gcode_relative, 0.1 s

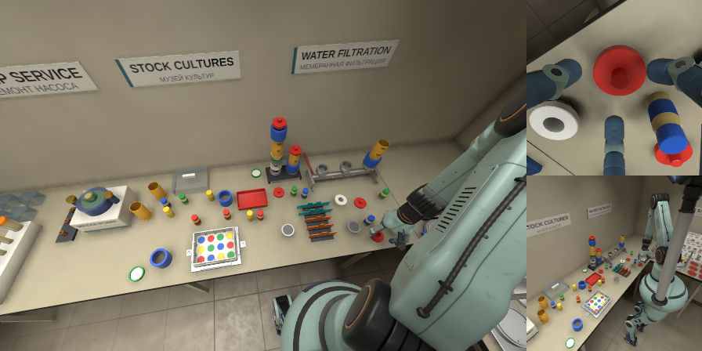R 225 -286 44, 0 -1 -100, 87 49 -1, 57, tips 0 -37 147, 32 18 147, -31 18 147. Base. Head -9 54. Camera 42 199 770, 58 -9 -81, -15 -99 0

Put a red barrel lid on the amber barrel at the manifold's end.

G91 G1 X0.3 Y1.0 Z-1.4 A0.0 B0.0 C0.0 S57.2
